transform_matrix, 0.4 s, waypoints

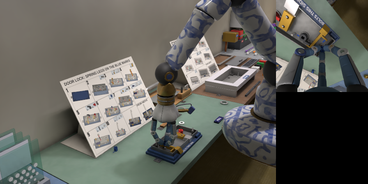R 394 241 879, 0 0 -100, -2 100 0, 10, tips 0 -12 146, 12 6 147, -11 7 146. Base. Camera 71 1113 1426, 41 -84 -36, -90 -43 -2
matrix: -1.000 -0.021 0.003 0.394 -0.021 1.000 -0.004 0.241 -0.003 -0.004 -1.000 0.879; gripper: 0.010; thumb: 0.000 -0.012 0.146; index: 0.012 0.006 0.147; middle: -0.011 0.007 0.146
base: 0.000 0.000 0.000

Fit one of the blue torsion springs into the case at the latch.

matrix: -0.999 -0.047 0.003 0.395 -0.047 0.999 0.005 0.239 -0.004 0.005 -1.000 0.877; gripper: 0.000; thumb: 0.000 -0.007 0.144; index: 0.006 0.002 0.143; middle: -0.005 0.003 0.143
